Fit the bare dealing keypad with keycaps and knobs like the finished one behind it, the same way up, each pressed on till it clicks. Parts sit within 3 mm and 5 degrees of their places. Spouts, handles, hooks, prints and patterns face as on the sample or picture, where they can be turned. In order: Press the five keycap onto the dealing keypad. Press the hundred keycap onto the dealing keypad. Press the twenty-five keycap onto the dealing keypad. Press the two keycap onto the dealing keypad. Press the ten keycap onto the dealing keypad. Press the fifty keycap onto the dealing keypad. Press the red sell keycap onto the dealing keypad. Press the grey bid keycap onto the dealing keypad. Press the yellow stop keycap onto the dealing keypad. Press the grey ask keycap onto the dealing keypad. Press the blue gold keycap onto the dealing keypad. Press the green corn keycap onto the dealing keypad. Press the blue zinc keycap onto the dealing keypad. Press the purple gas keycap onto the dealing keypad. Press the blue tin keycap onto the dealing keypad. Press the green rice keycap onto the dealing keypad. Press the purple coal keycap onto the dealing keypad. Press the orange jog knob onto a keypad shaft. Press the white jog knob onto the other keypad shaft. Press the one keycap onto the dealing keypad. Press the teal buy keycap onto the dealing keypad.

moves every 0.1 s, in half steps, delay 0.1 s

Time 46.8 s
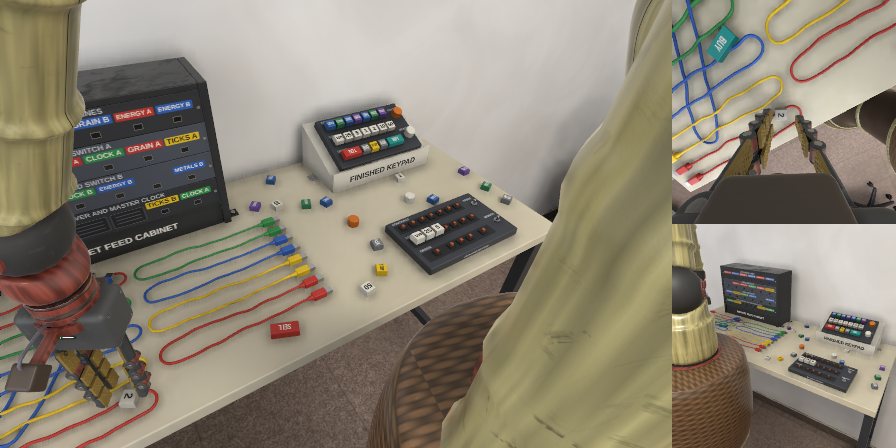C540 R427628315500600500600500506036e483471305

R497526503
R499524501500504500484
R501518499
R504510499500500500480
R504504499
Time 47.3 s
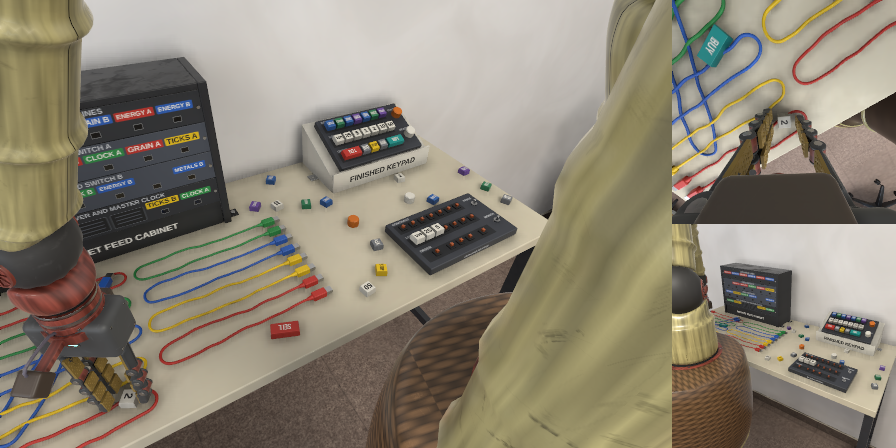C540 R426635316500600500600500501036e480475306

hold
hold
hold
hold
hold
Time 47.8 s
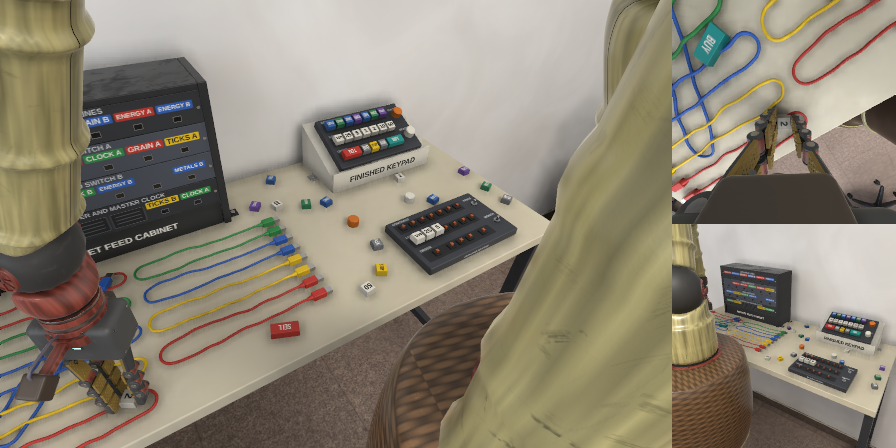C540 R426636316500600500600500502022e479476306

hold
R501494499
R501482499
R507468501501498501500
R528452517501488501500
